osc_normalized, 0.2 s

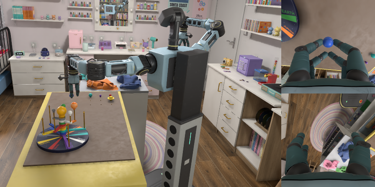R 354 -442 371, 0 0 -100, 0 100 0, 112, tips 19 -66 131, 19 66 131, -19 66 131, -19 -66 131. L 392 489 159, 0 -1 -100, 93 -37 0, 20, tips 18 18 131, 19 -19 131, -19 -7 128, -19 7 128. Base. Camera -1008 1180 766, 70 -62 -36, -65 -76 5

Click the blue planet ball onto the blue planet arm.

[0.000, 0.000, 0.000, 0.000, 0.000, 0.000, -1.00, 0.000, 0.000, 0.000, 0.000, 0.000, 0.000, 0.000, 0.000, 0.000, 0.000, 0.000, 0.000, -0.110, 0.300, 0.081, -0.007, 0.007, 0.351, 0.91, 0.000, 0.000, 0.000, 0.000, 0.000, 0.000, 0.000, 0.000, 0.000, 0.000, 0.000, 0.000, 0.000, 0.000, 0.000]
